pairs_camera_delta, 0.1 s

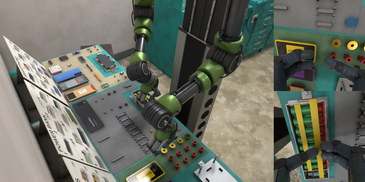R 57 57 1153, -2 74 67, -83 37 -43, 3, tips 0 -10 129, 12 10 131, -12 10 131. L 94 235 919, -12 79 61, 82 -27 50, 20, tips 0 19 130, 12 -18 131, -12 -18 131. Base. Camera 1670, 2 -74 -67

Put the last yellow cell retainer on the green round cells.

R: position x=+0 y=+0 z=+0 rotation rx=+0.0 ry=+0.1 rz=-0.1 grip=-3 thumb thumb_x=+0 thumb_y=+3 thumb_z=-3 index index_x=+0 index_y=-2 index_z=-1 middle middle_x=+0 middle_y=-2 middle_z=-1 | L: position x=+0 y=+0 z=+0 thumb thumb_x=+0 thumb_y=+1 thumb_z=+1 index index_x=+0 index_y=-1 index_z=+0 middle middle_x=+0 middle_y=-1 middle_z=+0 | base forward=+0 left=+0 turn_left=+0.0
